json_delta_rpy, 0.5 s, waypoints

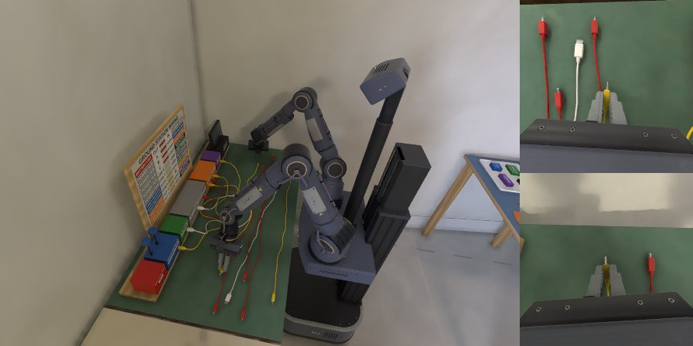R 456 -436 46, 8 -56 -82, -99 -13 0, 10. L 454 321 38, 6 42 -91, 99 -15 0, 10. Base. Camera 252 860 988, 11 -76 -65, -98 -18 4

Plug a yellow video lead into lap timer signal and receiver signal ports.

{"right": {"position": {"x": 38.4, "y": 187.9, "z": 17.4}, "rotation": {"roll": -0.5, "pitch": 0.2, "yaw": 24.3}, "grip": 0.00}, "left": {"position": {"x": 34.4, "y": 9.6, "z": 25.9}, "rotation": {"roll": 0.1, "pitch": -0.2, "yaw": -23.1}, "grip": 0.00}, "base": {"forward": -0.1, "left": 0.0, "turn_left": 0.0}}
